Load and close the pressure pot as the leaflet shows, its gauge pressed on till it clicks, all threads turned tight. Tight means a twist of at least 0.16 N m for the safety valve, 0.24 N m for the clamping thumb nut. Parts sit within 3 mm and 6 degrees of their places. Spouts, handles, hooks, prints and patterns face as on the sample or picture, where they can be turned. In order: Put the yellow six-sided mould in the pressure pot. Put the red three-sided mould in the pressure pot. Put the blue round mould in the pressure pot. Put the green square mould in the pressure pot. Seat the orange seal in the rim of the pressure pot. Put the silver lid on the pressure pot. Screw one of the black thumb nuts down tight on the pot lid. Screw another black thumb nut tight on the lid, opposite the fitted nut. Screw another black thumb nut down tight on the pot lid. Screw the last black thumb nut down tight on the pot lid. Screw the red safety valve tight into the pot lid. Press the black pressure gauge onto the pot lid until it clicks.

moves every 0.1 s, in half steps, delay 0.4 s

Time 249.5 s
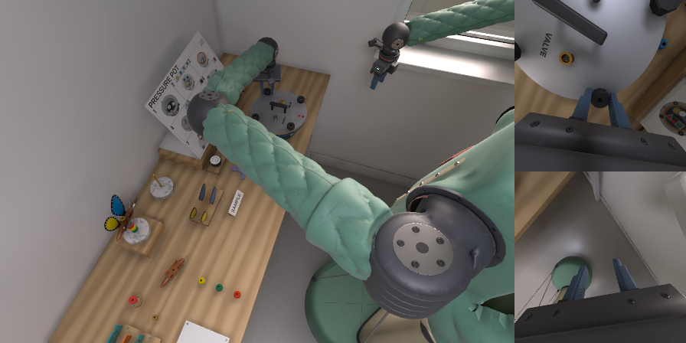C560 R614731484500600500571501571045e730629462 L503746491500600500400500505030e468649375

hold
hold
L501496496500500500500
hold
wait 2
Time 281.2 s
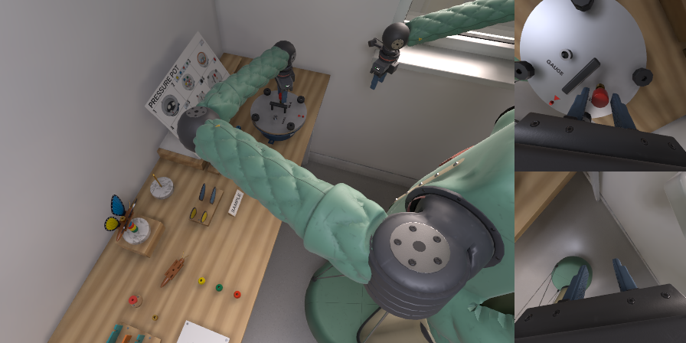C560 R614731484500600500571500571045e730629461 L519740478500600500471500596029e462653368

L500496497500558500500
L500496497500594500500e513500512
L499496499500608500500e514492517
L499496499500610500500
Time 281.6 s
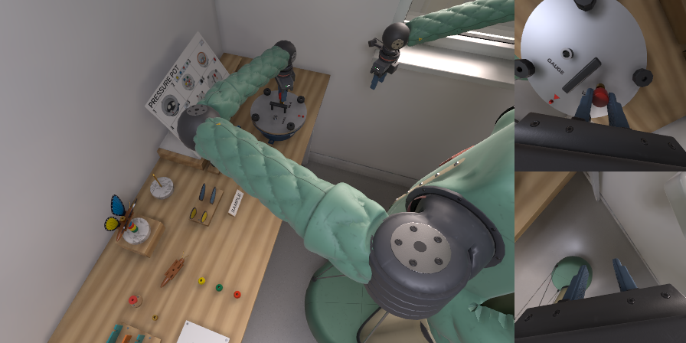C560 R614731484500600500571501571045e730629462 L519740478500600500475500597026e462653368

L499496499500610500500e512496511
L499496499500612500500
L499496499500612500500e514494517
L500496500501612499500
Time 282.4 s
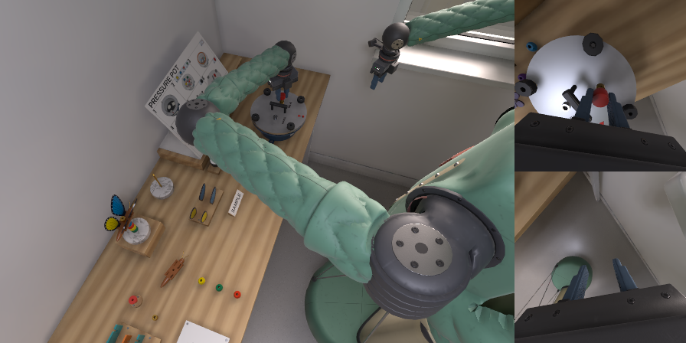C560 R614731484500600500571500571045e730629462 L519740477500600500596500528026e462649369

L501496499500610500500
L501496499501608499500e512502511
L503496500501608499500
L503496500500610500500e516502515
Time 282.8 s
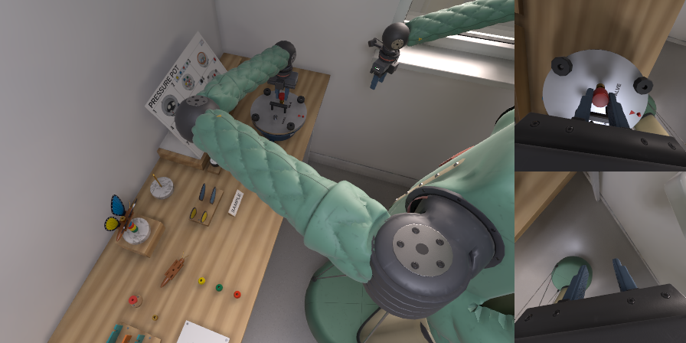C560 R614731484500600500571501571045e730629462 L518741477500600500586500449026e462646370

L503496500500610500500
L503496497500612500500e514502514
L503496497500612500500
L503496497500610500500e514502514
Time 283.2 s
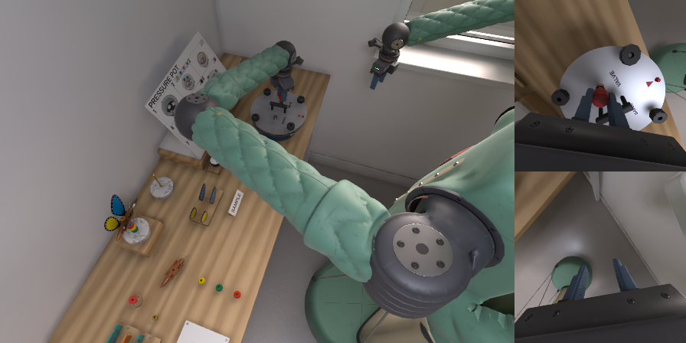C560 R614732484500600500571500571045e730629461 L518741478500600500524500403026e462645371

L503496497500610500500
L503496497500610500500e514506514
L503496497500610500500
L501496496500610500500e514504514
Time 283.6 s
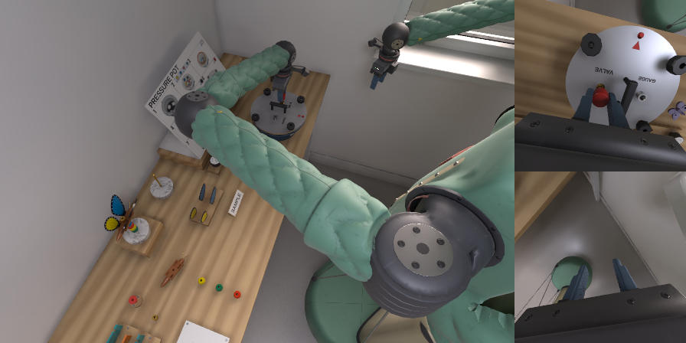C560 R614732484500600500571501571045e730629462 L518741478500600500446500416026e462644371

L501496496500610500500
L501496496500594500500
L501496496500554500500
Le514506514
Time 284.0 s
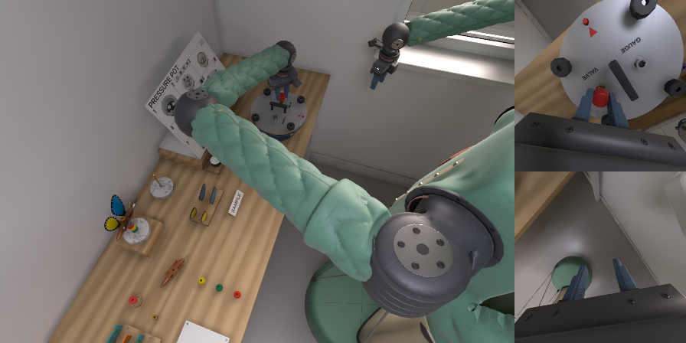C560 R614731484500600500571501571045e730629461 L519741478500600500402500481026e462643371

L501496496500502500500
hold
L501496496500500500514
hold
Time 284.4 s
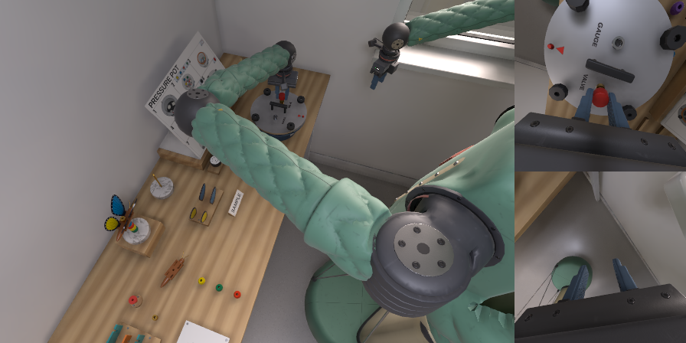C560 R614732484500600500571501571045e730629461 L519741478500600500403500524026e462642371

hold
hold
hold
L499498499
L499498499500482500500
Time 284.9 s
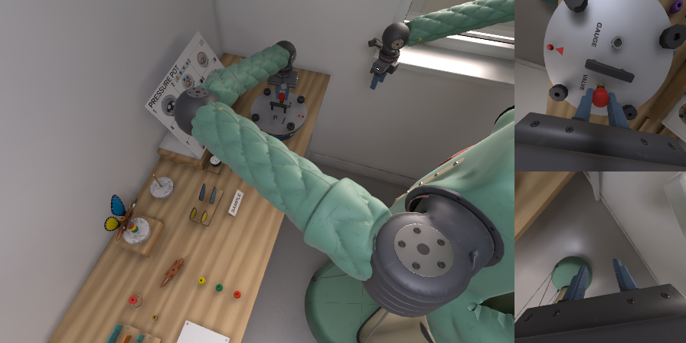C560 R614731484500600500571501571045e730629461 L519741478500600500403500525038e462642371

L500496497500442500500
L500496497500406500500e513512510
L499498496500392500500
L499496496500390500500e511514508
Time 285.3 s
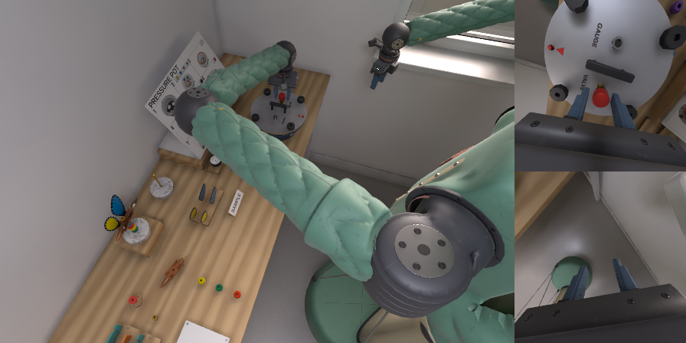C560 R614731484500600500571501571045e730629461 L519741478500600500402500520040e462642371

L501498496500390500500
L500496497500392500500e511514508
L500498497500390500500
L499496499500388500500e511510508
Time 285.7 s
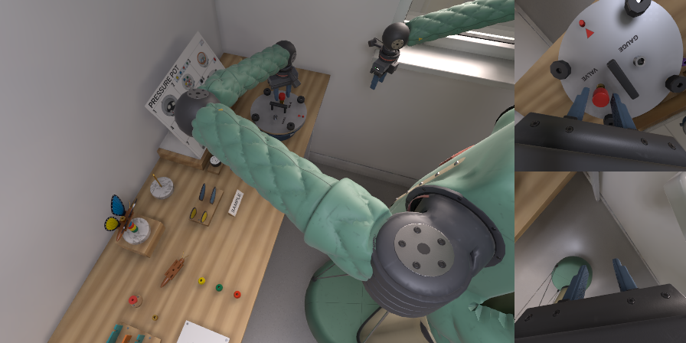C560 R614732484500600500571501571045e730629462 L519741478500600500414500449040e462643371

L500498497500390500500
L500496497500390500500
L500498494500390500500e513518510
L500496497500390500500
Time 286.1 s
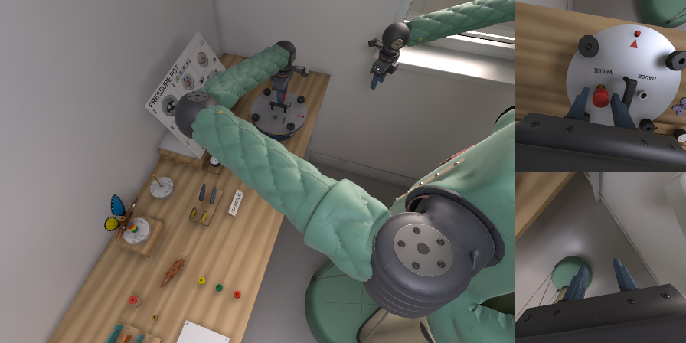C560 R614732484500600500571501571045e730629461 L519741478500600500477500403040e462644371

L500496497500390500500e513514510
L500498497500390500500
L500496497500392500500e511514508
L499496496500388500500
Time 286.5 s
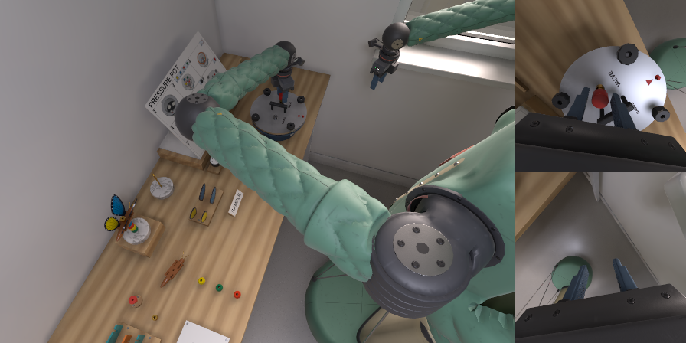C560 R614731484500600500571501571045e730629462 L519741478500600500554500416040e462646370

L499496496500390500500e511516508
L500498497500390500500
L500498497500390500500e513520507
L500498497500392500500
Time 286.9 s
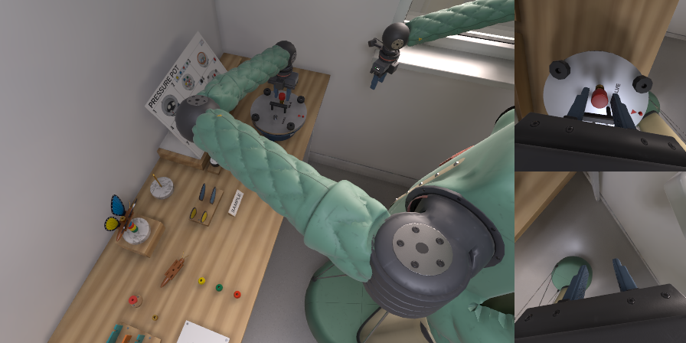C560 R614732484500600500571501571045e730629461 L519741478500600500598500481040e462647370

L500496497500390500500e511516505
L500496497500390500500
L500496497501388501500e513514510
L499498496500388500500
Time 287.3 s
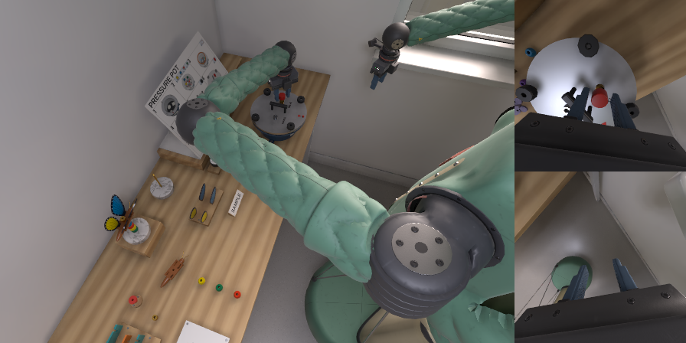C560 R614731484500600500571501571045e730629462 L519741478500600500582500557040e462650369

L500496497501388499500
L500498497500406500500e513520507
L500496497500448500500
hold
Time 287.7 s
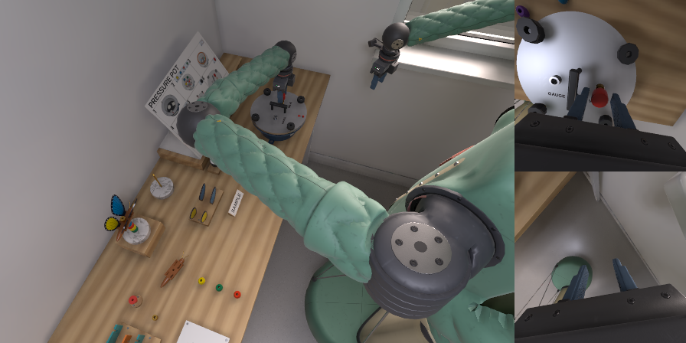C560 R614732484500600500571501571045e730629462 L519741478500600500515500599040e462652369

hold
L500498497501500501460
hold
hold
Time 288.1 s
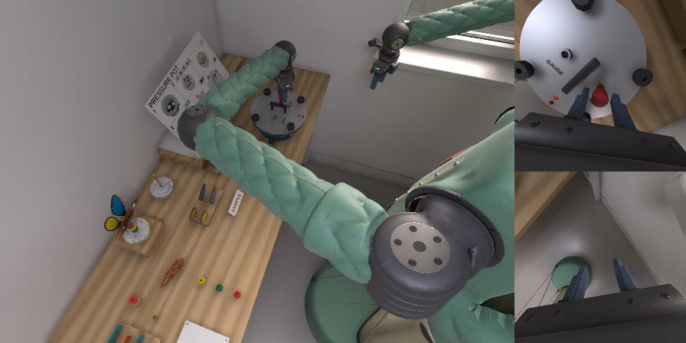C560 R614731484500600500571501571045e730629461 L519741478500600500472500596040e462653368

L500496497
hold
hold
L500496497500518500500
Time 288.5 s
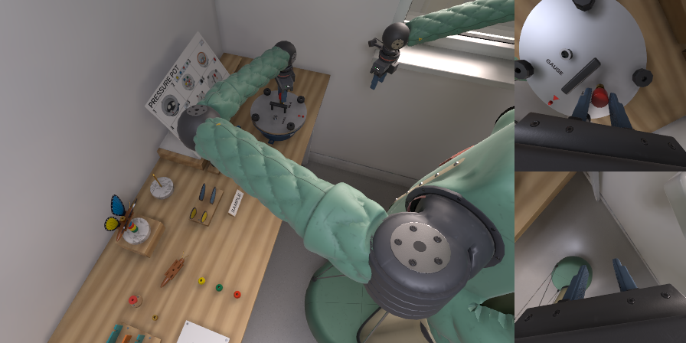C560 R614731484500600500571501571045e730629461 L519741478500600500472500596026e462653368

L500496497500558500500
L500496497500594500500e514496517
L500496497500606500500
L500496497500610500500e513494515
L499496499500610500500
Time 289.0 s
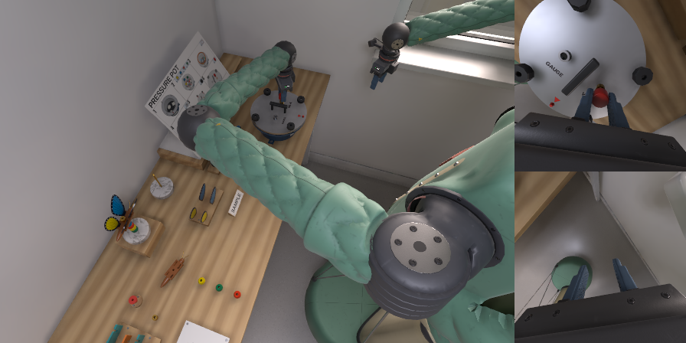C560 R614732484500600500571501571045e730629461 L519741478500600500490500600026e462653368

L499496499500612500500e514492517
L499496499500612500500
L500496500500610500500
L500496500500612500500e514500514
